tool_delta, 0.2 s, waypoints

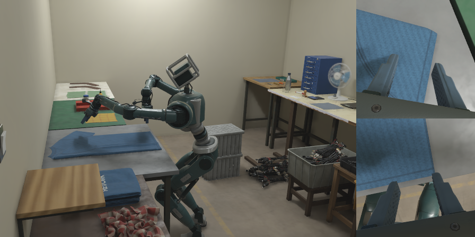R -214 741 2353, 0 100 -1, -28 1 96, 46. L -646 735 2298, -58 80 12, 22 1 98, 48. Base. Camera 1639, 1 29 96, 100 -2 0

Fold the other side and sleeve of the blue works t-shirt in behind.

R499501528500500500500 L491509528499499503500 B500500500
